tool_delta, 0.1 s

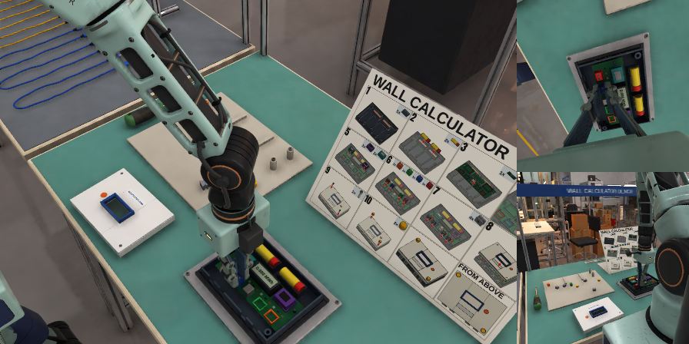R -39 736 453, 0 100 1, 76 0 65, 11. Base. Camera 790, 0 73 68, 100 0 0

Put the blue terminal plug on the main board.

R499500505500500500489 B500500500
